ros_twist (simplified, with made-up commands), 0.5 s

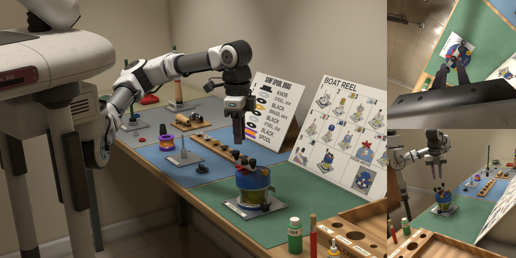R 609 -164 209, -1 1 -100, 85 52 0, 24. Camera -443 -1269 744, 60 74 -31, 76 -65 -8

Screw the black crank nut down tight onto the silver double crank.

twist: {linear: {x: -0.100, y: 0.044, z: 0.098}, angular: {x: -0.01, y: -0.01, z: 0.00}}
gripper: {position: 0.072}
